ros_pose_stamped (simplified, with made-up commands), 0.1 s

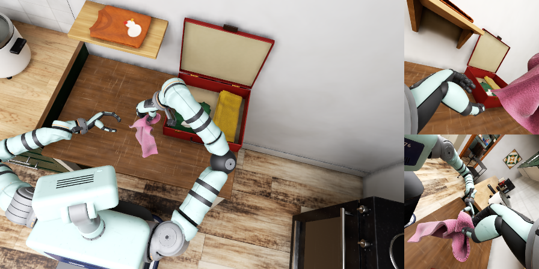R 464 -35 1162, 0 0 -100, -13 99 0, 1, tips 19 35 103, 14 51 105, 3 46 104. L 471 114 990, 0 -95 -32, -100 0 0, 37, tips 12 -14 105, 18 -64 105, 3 -63 105. Base. Camera 75 -221 2036, 40 -2 -92, 23 -96 12
right_pose: {position: {x: 0.4636, y: -0.0352, z: 1.1616}, orientation: {x: 0.065, y: -0.998, z: 0.001, w: 0.000}}
right_gripper: {position: 0.0010}
right_thumb: {thumb_x: 0.0189, thumb_y: 0.0348, thumb_z: 0.1030}
right_index: {index_x: 0.0144, index_y: 0.0510, index_z: 0.1050}
right_middle: {middle_x: 0.0025, middle_y: 0.0459, middle_z: 0.1039}
left_pose: {position: {x: 0.4713, y: 0.1139, z: 0.9901}, orientation: {x: 0.576, y: -0.572, z: 0.413, w: 0.413}}
left_gripper: {position: 0.0366}
left_thumb: {thumb_x: 0.0124, thumb_y: -0.0145, thumb_z: 0.1049}
left_index: {index_x: 0.0181, index_y: -0.0640, index_z: 0.1053}
left_middle: {middle_x: 0.0034, middle_y: -0.0634, middle_z: 0.1052}
base: {forward: 0.0000, left: 0.0000, turn_left: 0.000}

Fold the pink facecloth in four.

right_pose: {position: {x: 0.4637, y: -0.0351, z: 1.1616}, orientation: {x: 0.064, y: -0.998, z: 0.002, w: 0.000}}
right_gripper: {position: 0.0000}
right_thumb: {thumb_x: 0.0163, thumb_y: 0.0596, thumb_z: 0.0893}
right_index: {index_x: 0.0168, index_y: 0.0319, index_z: 0.0965}
right_middle: {middle_x: 0.0035, middle_y: 0.0389, middle_z: 0.1003}
left_pose: {position: {x: 0.4713, y: 0.1138, z: 0.9901}, orientation: {x: 0.576, y: -0.572, z: 0.412, w: 0.413}}
left_gripper: {position: 0.0367}
left_thumb: {thumb_x: 0.0124, thumb_y: -0.0138, thumb_z: 0.1050}
left_index: {index_x: 0.0181, index_y: -0.0638, index_z: 0.1053}
left_middle: {middle_x: 0.0033, middle_y: -0.0637, middle_z: 0.1053}
base: {forward: -0.0002, left: 0.0001, turn_left: 0.000}
